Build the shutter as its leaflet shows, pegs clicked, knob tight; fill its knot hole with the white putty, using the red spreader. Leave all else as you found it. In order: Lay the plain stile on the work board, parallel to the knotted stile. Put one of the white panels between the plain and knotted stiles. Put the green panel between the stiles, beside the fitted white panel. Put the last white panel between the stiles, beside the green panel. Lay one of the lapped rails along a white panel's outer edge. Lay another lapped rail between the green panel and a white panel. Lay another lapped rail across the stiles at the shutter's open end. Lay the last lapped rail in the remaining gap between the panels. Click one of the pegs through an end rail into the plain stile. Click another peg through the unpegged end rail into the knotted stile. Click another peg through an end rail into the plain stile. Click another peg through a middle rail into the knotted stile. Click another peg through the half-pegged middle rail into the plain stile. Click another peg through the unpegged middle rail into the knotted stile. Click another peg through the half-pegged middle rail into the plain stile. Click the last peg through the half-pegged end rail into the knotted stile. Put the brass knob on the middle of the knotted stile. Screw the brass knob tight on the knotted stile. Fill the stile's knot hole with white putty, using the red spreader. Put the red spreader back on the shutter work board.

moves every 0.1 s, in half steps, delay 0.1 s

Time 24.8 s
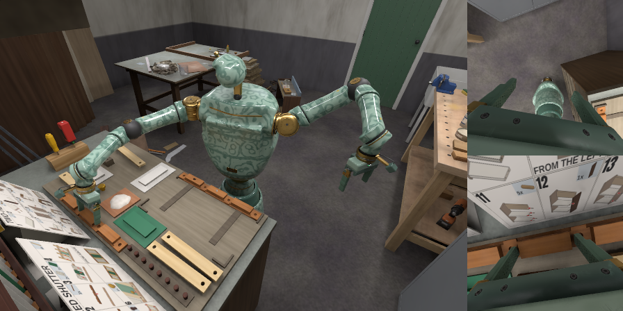C537 R354698403486597478417500555110e382640484 L616655410499600500410499457110e629587481

hold
hold
hold
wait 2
R501484502
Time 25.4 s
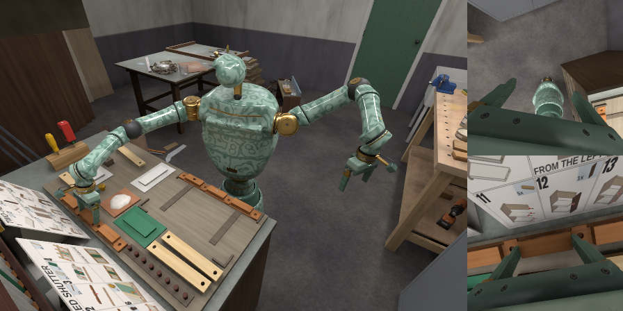C537 R354698403486597478417500555098e382640484 L616655410499600500410499457110e629587481

R501468502
R500448500
R501436502
R501430502
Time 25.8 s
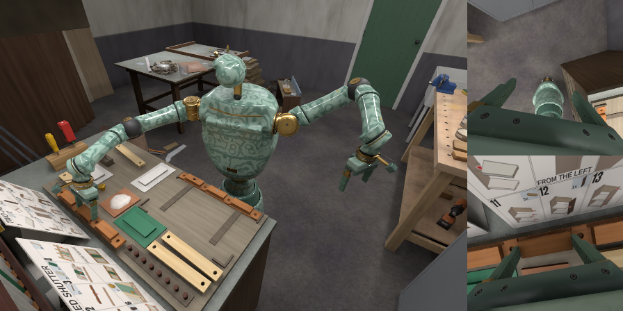C537 R354688403486597479417500555098e382636485 L616655410499600500410499457110e629587481

R503430501499498498500
R508418499500488500500e501460496
R516406499500474500500e502456493
R532408496500456500500e504460499
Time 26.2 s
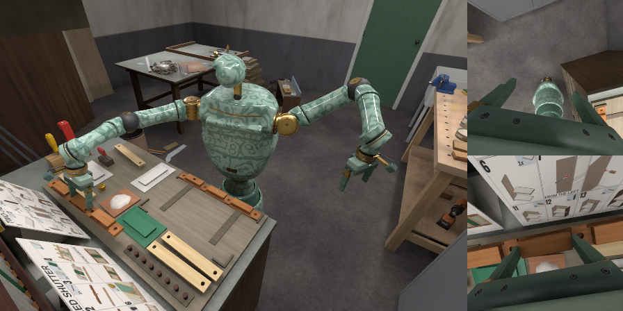C537 R355670403489597477411500546098e382628484 L616655410499600500410499457110e629587481

R549418495500440500500e505470496
R563436492501434502500e506482494
R575452491501432502500e508490491
R583472490500432500500e507496489
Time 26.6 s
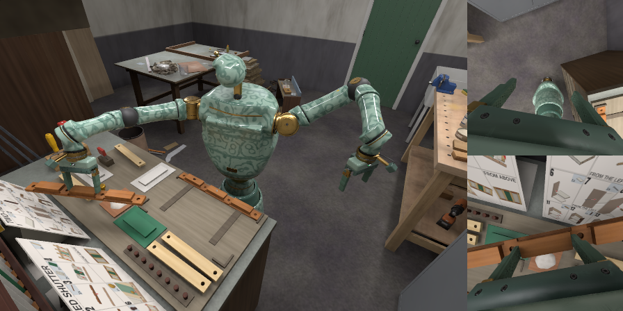C537 R368656401500597474400499498098e383623483 L616655410499600500410499457110e629587481

R585484489500434500500e509502489
R587494491500434500500e510502486
R589500490500432500500e515508481
R587506491500432500500e517510475
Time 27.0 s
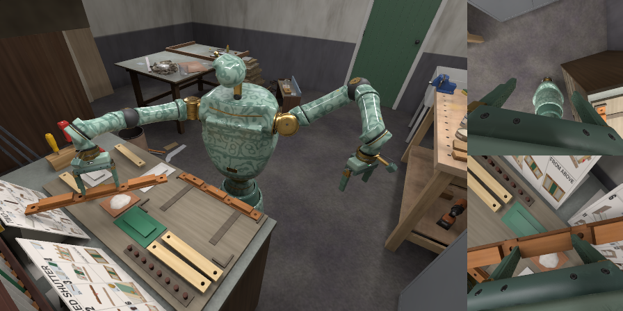C537 R387654399513597478414499448098e385624479 L616655410499600500410499457110e629587481

R587508491498432501500e519514473
R584510494498434501500e522514470
R584510494500434500500
R584510494500434500500
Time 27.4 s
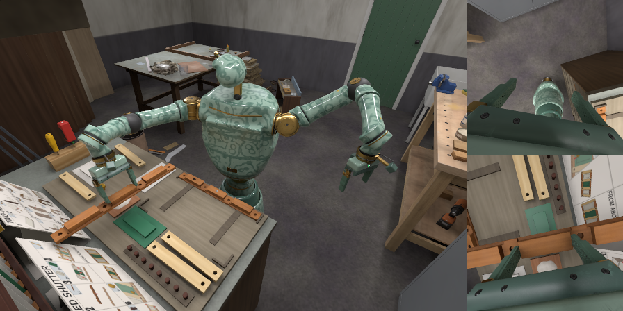C537 R404656397521597485447498415098e388626475 L616655410499600500410499457110e629587481

R584510494500436500500
R582510494500436500500
R580514495500434500500
R580518495497434499500
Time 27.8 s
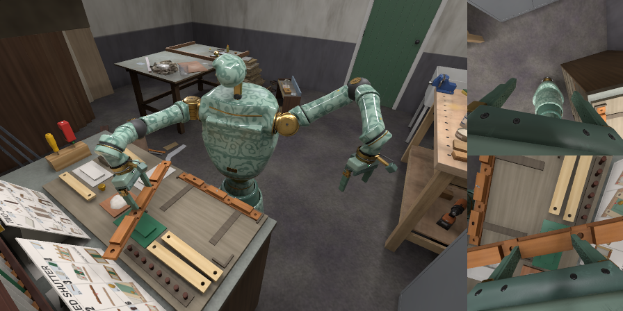C537 R423659395526597497496498400098e397628466 L616655410499600500410499457110e629587481

R578524494497436499500
R574532495498434501500
R568542495500434500500
R559554495500434500500
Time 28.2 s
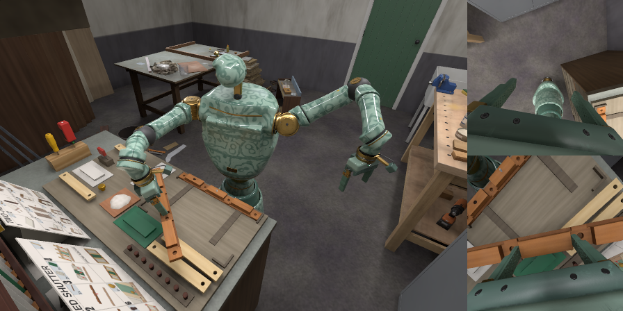C537 R441667393524596512552497415098e412633455 L616655410499600500410499457110e629587481

R551566496498436501500
R539580498498450501500
R527584500500466500500
R513568500500482500500
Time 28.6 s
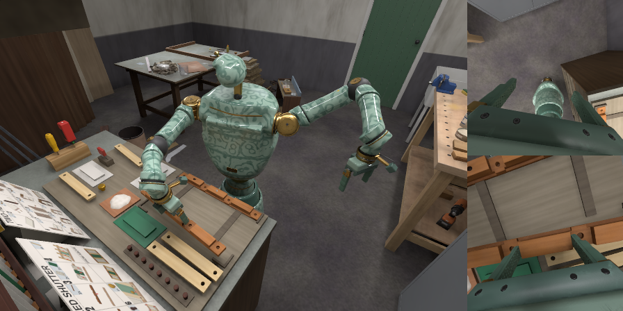C537 R450682393518596519580497440098e421641451 L617655410499600500410499457110e629587481

R504542499498494501500
R500518500
hold
hold
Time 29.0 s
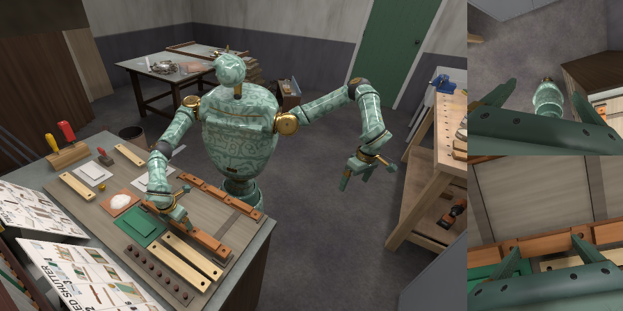C537 R451691392517597520583497444098e424648451 L616655410499600500410499457110e629587481

hold
R498500501502498499500
R498504501
R499508498502500499500
R499508498
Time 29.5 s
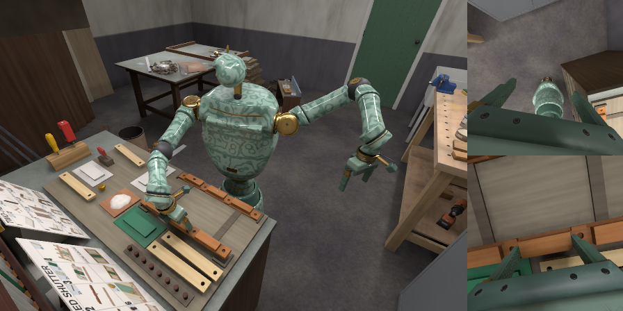C537 R451692392517596521583497445098e426648451 L616655410499600500410499457110e629587481

R500506500502500499500
R500508500
R500508500
R498508501
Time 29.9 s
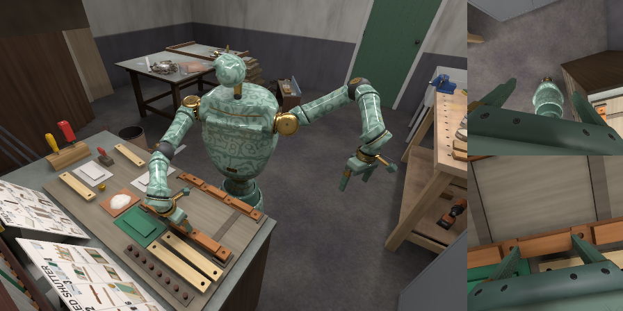C537 R451694392518596522583497445098e427648450 L616655410499600500410499457110e629587481

R496506501
R497506503501500502500
R497506503
R499508503501500502500
